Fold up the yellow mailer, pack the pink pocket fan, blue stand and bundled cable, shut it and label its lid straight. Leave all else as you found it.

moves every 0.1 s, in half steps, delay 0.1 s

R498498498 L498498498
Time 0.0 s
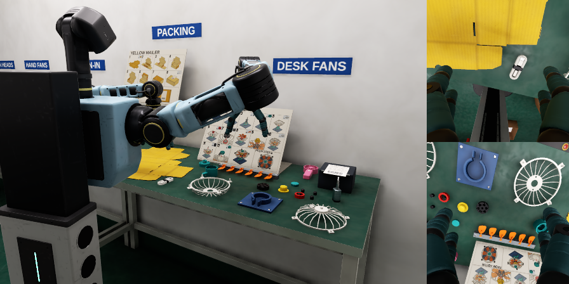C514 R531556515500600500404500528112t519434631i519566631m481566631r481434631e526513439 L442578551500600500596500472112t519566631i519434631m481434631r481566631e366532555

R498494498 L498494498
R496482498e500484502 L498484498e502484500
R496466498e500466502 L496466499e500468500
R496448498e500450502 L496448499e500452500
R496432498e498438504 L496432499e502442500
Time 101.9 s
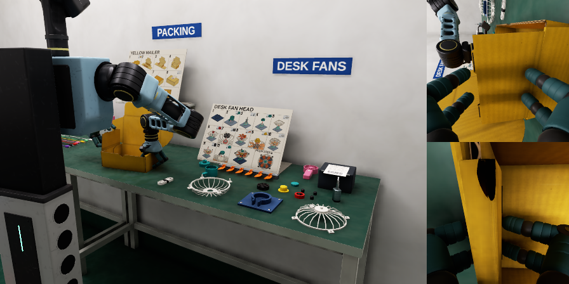C514 R433615584503600499405504532008t519488609i519512608m481511608r481488609e478551524 L381581599592527470475596509064t519540624i519459623m481460624r481540624e285557555

hold
Rm500499499
Lt500501500
Rm500500499
Rr500501500 L502498498t500501501
Rr500500501 Lt500501501r500499500
Rr500501500 Lt500501501
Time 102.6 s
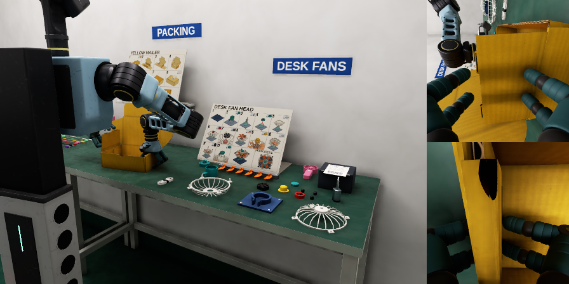C514 R433615584504600499405504532009t519488610i519513608m481512608r481488609e478551525 L381581599592527470475596509064t519540624i519459623m481460624r481541624e285557555

Rr500500499
L504500497
hold
Rm500499499r500501499
Rt500501499i500499500m500498499r500502499
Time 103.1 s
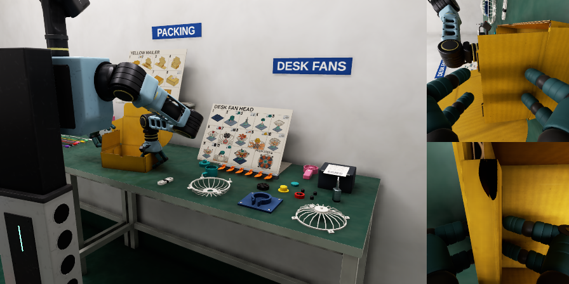C514 R433615584504600499405504532009t519488610i519513608m481512608r481487609e478551525 L381581599592527470475596509064t519540624i519459623m481460624r481540624e285557555

Lt500500499i500501499m500501498r500499498
L500502498495498489500t500497500i500504500m500504500r500496500
L496506499491498477500t500494499i500509499m500509499r500492499
L492512499485498464500t500489498i500516497m500515497r500485497
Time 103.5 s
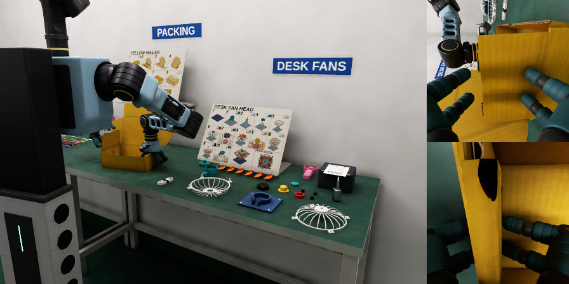C514 R433615584504600499405504532008t519488609i519512608m481511608r481488608e478551525 L381581599592525470477597508062t519539623i519461623m481462623r481538623e285558554

L490518499484500456500t500486496i500521494m500521494r500479494e537540483
Rr500501500 L492524499485500460500t500488496i500519493m500518493r500481493
Ri500501500m500499500 L496532498490500470500t500487494i500519490m500519491r500481491
L502540496497500492500t500496496i500506495m500506495r500495495
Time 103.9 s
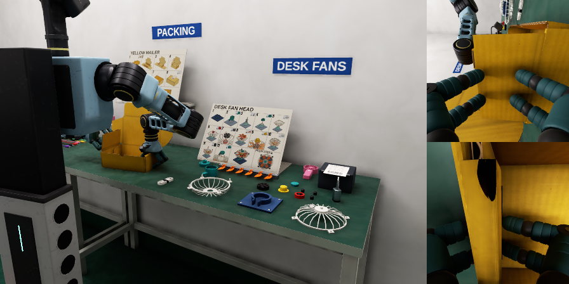C514 R433615584504600499405504532008t519488609i519512608m481511608r481488609e478551525 L379583600595502469498600501027t519525619i519482618m481482618r481518618e291564552

L511542495503500510500t500505493i500490494m500490494r500511494
L515538494511500528500t500510494i500484499m500484498r500516498
L515532494513500540500t500510495m500486499
L515522494516500546500t500507498
